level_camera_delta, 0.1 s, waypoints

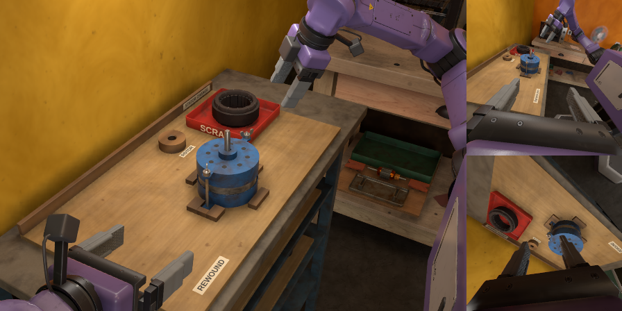R 108 467 877, -33 93 18, 26 28 -93, 60. L -98 461 436, 44 28 85, 89 -3 -45, 94. Camera 682, 1 58 81, 100 -2 0

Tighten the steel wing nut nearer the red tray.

done
